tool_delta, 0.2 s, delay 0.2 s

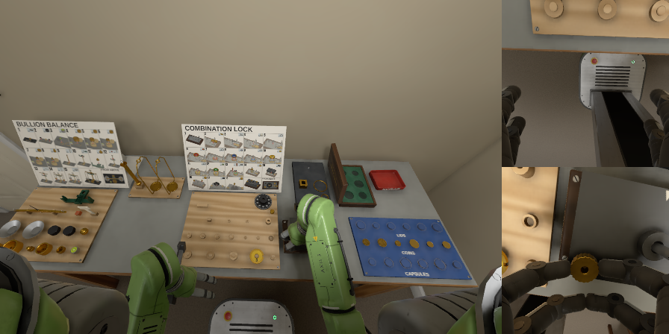R 163 734 229, 0 100 0, 98 0 18, 21, tips 18 -19 131, 18 18 131, -18 6 131, -18 -6 131. L -183 686 88, 0 100 0, 100 0 -2, 126, tips 18 74 147, 18 -74 147, -18 -74 147, -18 74 147. Base. Camera 807, 0 79 61, 100 0 0

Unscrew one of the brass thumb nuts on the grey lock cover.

R502493496500500548510t500494500i500506499m500509499r500490499 L500500500500500500500 B500500500
